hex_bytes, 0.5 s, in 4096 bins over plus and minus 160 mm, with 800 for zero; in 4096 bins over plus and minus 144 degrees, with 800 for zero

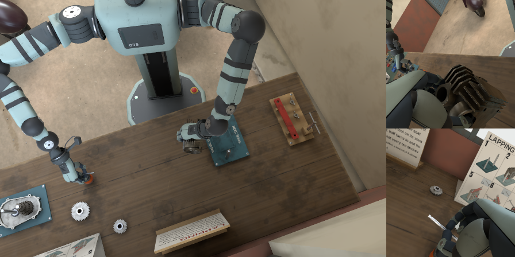R -431 1223 213, 37 93 5, 10 1 -99, 0, tips 15 31 90, 16 44 91, 6 36 57, -8 35 51. L -25 1139 342, 10 99 0, 99 -10 -11, 49, tips 13 -10 104, 16 -71 105, 5 -71 105, -11 -77 102. Base. Camera 1335, -2 95 31, 100 2 0

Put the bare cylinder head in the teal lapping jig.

80B7FE800800800800FFF8008008008008008008008008008008008009B9C966817FA80A70094E800800800800800800800800800800800800800800800
